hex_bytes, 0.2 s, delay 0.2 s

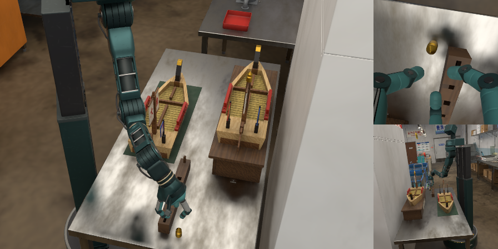R -9 1198 984, 11 99 7, -81 5 58, 40, tips 0 -28 152, 24 14 153, -25 14 153. Base. Camera 1294, 2 64 77, 100 -2 0

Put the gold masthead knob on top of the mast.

8287BE8547F385E84ABB0800800800800800800800800800800800800
